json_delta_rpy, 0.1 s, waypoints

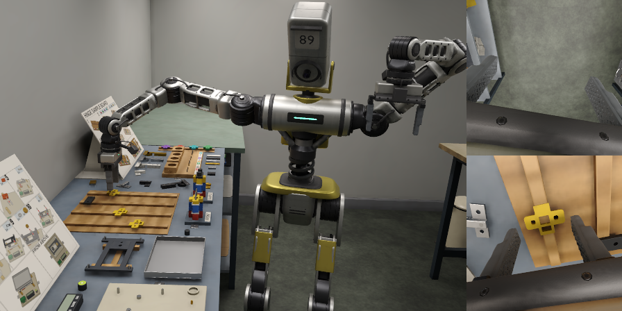R 209 -651 47, 0 0 -100, 98 22 0, 64. L 326 238 351, 0 0 -100, 0 100 0, 110. Base. Camera 1494 40 595, -94 -19 -29, -21 98 4

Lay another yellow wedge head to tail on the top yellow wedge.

{"right": {"position": {"x": 0.6, "y": 0.4, "z": -26.5}, "rotation": {"roll": 0.0, "pitch": 0.1, "yaw": 0.0}}, "left": {"position": {"x": 0.0, "y": -0.1, "z": 0.0}}, "base": {"forward": 0.6, "left": 0.1, "turn_left": 0.0}}
